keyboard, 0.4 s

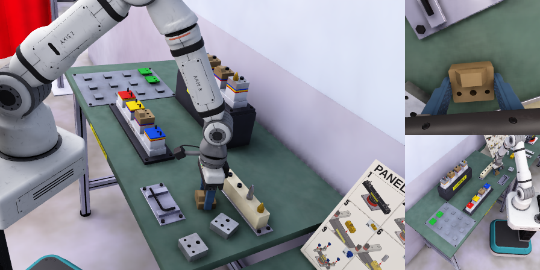R 96 676 758, 0 100 0, -17 0 99, 55. Base. Camera 691, 7 53 84, 99 -13 0

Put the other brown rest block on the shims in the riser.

> a3 r42 w4 x10
